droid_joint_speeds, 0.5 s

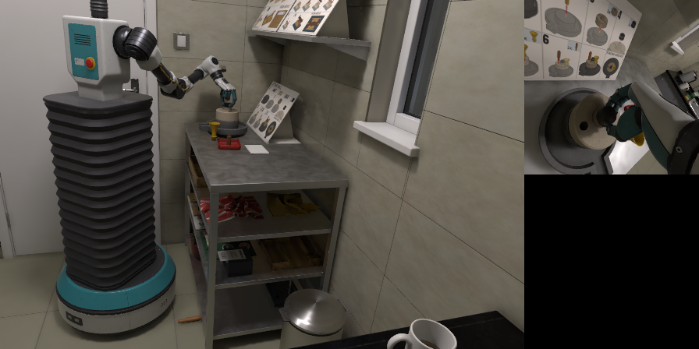R joints 49 -8 58 -45 -107 85, 578 -265 1001, 0 0 -100, -3 -100 0, 26, tips 6 26 123, 24 69 125, 6 66 124, -10 42 56, -22 42 51. Torso joints 406. Base. Camera -1176 -1222 1390, 86 35 -36, 41 -91 8

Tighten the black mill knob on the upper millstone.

[-0.01, 0.00, 0.02, 0.00, -0.01, -0.01, 0.42, -0.001, -0.043, 0.003, 0.002, 0.031, 0.001, -0.001, 0.035, 0.001, 0.000, -0.002, 0.008, 0.000, -0.003, 0.003, 0.000, 0.000, 0.000, 0.002]
